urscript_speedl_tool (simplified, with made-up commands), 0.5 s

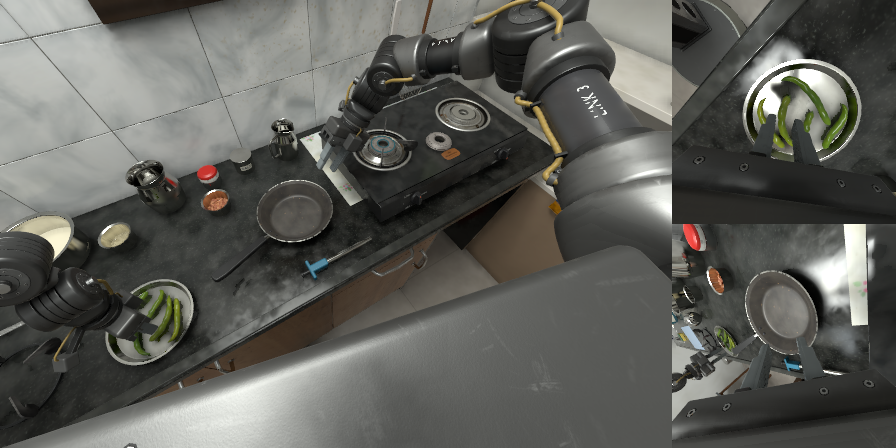R -22 512 504, -49 82 -28, 75 57 35, 36. L -425 615 117, 0 100 0, -91 0 41, 23. Base. Head -17 58. Camera 681, 0 85 53, 100 0 0

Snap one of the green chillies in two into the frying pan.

right: speedl(in_tool([0.005, -0.004, 0.002, 0.02, 0.00, -0.11]), a=5)
right: rq_move(172)
left: speedl(in_tool([0.000, 0.000, 0.000, 0.00, 0.00, 0.00]), a=5)
left: rq_move(201)
set_base([0.000, 0.000, 0.000])
set_head([0.00, 0.00])
